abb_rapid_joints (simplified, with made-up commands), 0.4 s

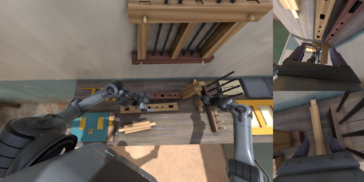R joints 41 37 -36 60 -54 -23 -132, 653 -335 77, 44 24 -87, 47 -88 0, 64. L joints 9 26 -29 129 -71 -46 63, 369 8 199, 36 -61 -71, 86 51 0, 82. Torso joints 556. Base. Camera 207 26 812, 30 16 -94, 48 -88 0
T_ROB_R: MoveAbsJ [40.9,37.1,-36.4,59.8,-54.5,-23.3,-132.1], v10, fine, tool0;
T_ROB_R: g_MoveTo 63.6;
T_ROB_L: MoveAbsJ [9.3,25.8,-28.9,129.1,-70.6,-46.2,63.4], v10, fine, tool0;
T_ROB_L: g_MoveTo 82.2;
Set_torso [556.3];
Set_base [0.0,0.0,0.0];

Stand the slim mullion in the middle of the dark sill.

T_ROB_R: MoveAbsJ [41.4,36.2,-37.0,58.0,-53.6,-22.9,-133.1], v20, fine, tool0;
T_ROB_L: MoveAbsJ [9.6,25.8,-28.9,128.9,-71.0,-46.0,63.8], v10, fine, tool0;
Set_base [0.1,0.0,0.0];
